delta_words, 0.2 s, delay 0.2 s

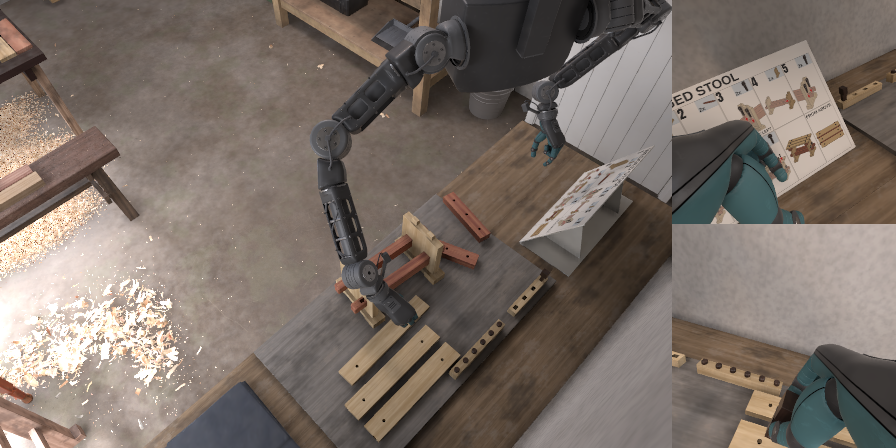R 127 1344 600, 31 93 19, 62 -5 -79, 1, tips 16 34 124, 16 57 125, 7 44 68, -10 42 60. L 615 1361 1166, -23 96 -17, -58 1 81, 22, tips 16 -21 124, 15 -72 125, 7 -43 74, -10 -40 66. Base. Camera 2323, -5 83 56, 100 6 0

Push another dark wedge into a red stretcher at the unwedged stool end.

R left 106 up 1 away 6 tipaway 2 cw 1 tipright 3 close 1t500503499i501497499m500500500r500500500 L right 0
